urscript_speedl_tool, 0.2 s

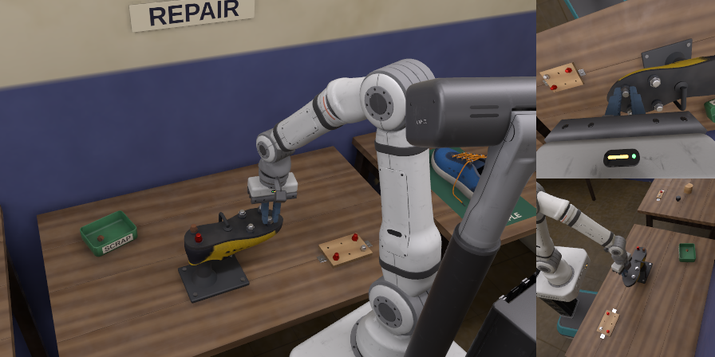R 53 864 921, 0 100 1, -97 0 -25, 15. Base. Camera 1057, 4 63 78, 100 -6 0

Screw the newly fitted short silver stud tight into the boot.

speedl(in_tool([0.000, 0.000, 0.000, 0.00, 0.02, 2.01]), a=5)
rq_move(255)
set_base([0.000, 0.000, 0.00])
